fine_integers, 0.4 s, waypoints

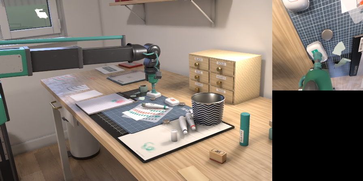R 102 836 21, 0 0 -100, -3 -100 0, 0. Camera 1117 198 415, -84 45 -30, 50 87 -8
10240,83564,2094,-31369,526,-25,0

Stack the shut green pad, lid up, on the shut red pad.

11330,83530,6649,-31343,1314,-30,0
